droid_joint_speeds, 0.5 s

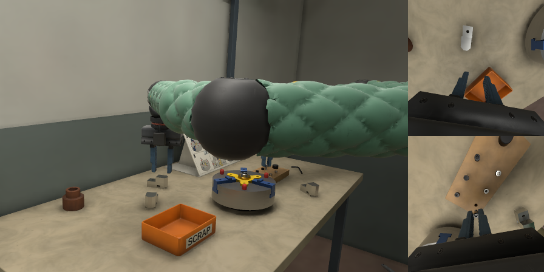R joints 89 40 -97 108 -93 83 -67, 738 -117 89, 0 0 -100, -70 -71 0, 12. L joints 92 52 -93 92 91 -88 -20, 850 351 150, 0 0 -100, -87 -50 0, 35. Torso joints 678. Base. Camera 208 1048 451, 57 -80 -21, -81 -59 5

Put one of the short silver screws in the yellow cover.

[0.09, -0.16, 0.04, -0.06, 0.10, 0.06, -0.62, 1.00, 0.00, 0.00, 0.00, 0.00, 0.00, 0.00, 0.00, 0.69, -0.001, 0.000, 0.000, 0.000]
